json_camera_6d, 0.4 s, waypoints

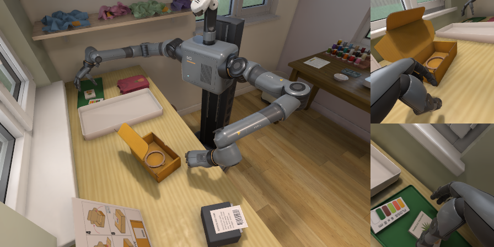R -662 -252 1284, 3 73 68, -84 39 -38, 90, tips 17 -7 124, 28 100 125, 6 100 125, -17 100 121. L 42 162 852, -6 37 93, 100 3 5, 15, tips 17 -24 124, 25 -69 125, 6 -44 75, -13 -40 67. Base. Camera 783, -2 -73 -69
{"right": {"position": [-0.662, -0.252, 1.284], "rotation": [0.543, 0.565, -0.622, -0.839, 0.388, -0.381], "gripper": 0.090, "thumb": [0.017, -0.007, 0.124], "index": [0.028, 0.100, 0.125], "middle": [0.006, 0.100, 0.125], "ring": [-0.017, 0.100, 0.121]}, "left": {"position": [0.042, 0.162, 0.852], "rotation": [0.011, -0.929, 0.370, 0.998, 0.031, 0.047], "gripper": 0.015, "thumb": [0.017, -0.024, 0.124], "index": [0.025, -0.069, 0.125], "middle": [0.006, -0.044, 0.075], "ring": [-0.013, -0.040, 0.067]}, "base": [0.000, 0.000, 0.000]}

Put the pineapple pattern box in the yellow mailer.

{"right": {"position": [-0.685, -0.270, 1.307], "rotation": [0.455, 0.605, -0.654, -0.890, 0.324, -0.319], "gripper": 0.090, "thumb": [0.017, -0.007, 0.124], "index": [0.028, 0.100, 0.125], "middle": [0.006, 0.100, 0.125], "ring": [-0.017, 0.100, 0.121]}, "left": {"position": [0.042, 0.162, 0.852], "rotation": [0.011, -0.929, 0.370, 0.998, 0.031, 0.047], "gripper": 0.015, "thumb": [0.016, -0.024, 0.124], "index": [0.025, -0.069, 0.125], "middle": [0.006, -0.044, 0.075], "ring": [-0.013, -0.040, 0.067]}, "base": [0.000, 0.000, 0.000]}
